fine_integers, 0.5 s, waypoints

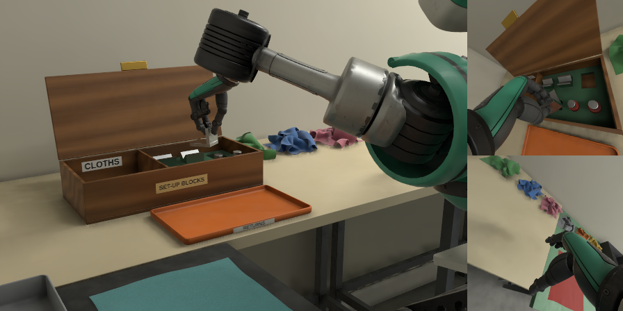R 435 -347 135, 0 0 -100, 100 0 0, 96, tips 15 -12 123, 21 106 124, 4 106 125, -13 107 122, -28 104 102. L 629 262 160, 3 1 -100, -85 -53 -3, 2, tips 15 -36 124, 24 -53 125, 7 -53 125, -10 -43 56, -22 -42 51. Base. Camera -450 814 434, 84 -48 -27, -50 -87 -1
43519,-34707,13477,-22208,-22215,7,9600,1493,-1203,12306,2111,10564,12424,394,10633,12532,-1255,10668,12163,-2816,10435,10223,62934,26166,16006,-27229,15170,-353,237,1549,-3592,12370,2447,-5324,12519,656,-5334,12511,-1009,-4331,5583,-2179,-4153,5138,0,0,0

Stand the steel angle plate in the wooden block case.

43489,-34716,13485,-22208,-22217,-1,9600,1492,-1200,12307,2112,10562,12425,393,10631,12533,-1256,10666,12164,-2816,10434,10224,70569,19143,14403,-22433,21535,-647,0,1997,-7398,10318,1878,-3411,11506,356,-3035,11011,-1022,-4362,5557,-2105,-4066,5220,2,-1,-4
